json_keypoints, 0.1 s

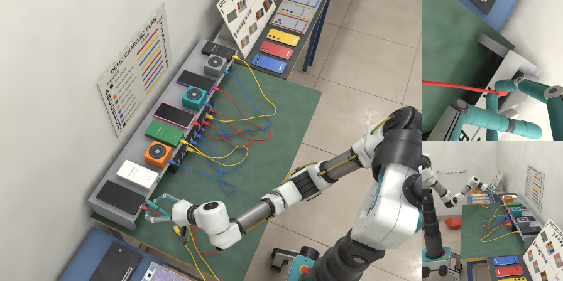R 668 167 112, 82 4 -57, 57 2 82, 34, tips 0 53 154, 11 3 199, -5 2 197. Base. Camera 223 572 1385, 25 -49 -83, -90 -44 -1
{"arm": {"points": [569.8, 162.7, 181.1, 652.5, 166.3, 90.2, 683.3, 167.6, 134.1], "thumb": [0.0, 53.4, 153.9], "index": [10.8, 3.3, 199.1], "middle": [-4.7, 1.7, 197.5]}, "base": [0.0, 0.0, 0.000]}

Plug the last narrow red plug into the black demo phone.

{"arm": {"points": [571.0, 165.8, 183.2, 654.2, 167.3, 92.9, 684.1, 167.7, 135.3], "index": [3.6, 2.6, 197.1], "middle": [9.3, -3.3, 191.5]}, "base": [0.1, -0.1, 0.000]}
